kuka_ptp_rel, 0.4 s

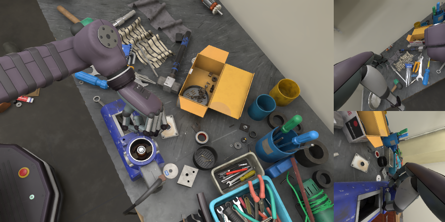R joints -29 53 -17 68 -58 81 66, 698 -208 104, -35 -46 -82, 75 -65 4, 6, tips 15 25 122, 16 57 123, 7 35 79, -9 32 70, -22 32 63. L joints -21 11 6 82 -36 63 29, 611 175 333, 0 0 -100, -100 0 0, 114, tips 15 24 137, 21 -109 141, 4 -109 140, -13 -110 136, -28 -111 118. Torso joints 278. Camera 622 -391 690, 26 33 -91, 87 -49 7

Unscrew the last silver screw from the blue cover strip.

R: PTP_REL {A1 0.04, A2 0.28, A3 -0.11, A4 -0.58, A5 0.42, A6 0.42, A7 0.11}
R: GRIP(0.0)
R: SET_thumb({thumb_x -0.4, thumb_y 6.5, thumb_z -1.8})
R: SET_index({index_x 1.1, index_y -3.4, index_z -2.9})
R: SET_middle({middle_x 0.2, middle_y 0.4, middle_z -2.8})
R: SET_ring({ring_x 0.0, ring_y 0.5, ring_z -3.6})
R: SET_little({little_x 0.1, little_y 0.4, little_z -2.3})
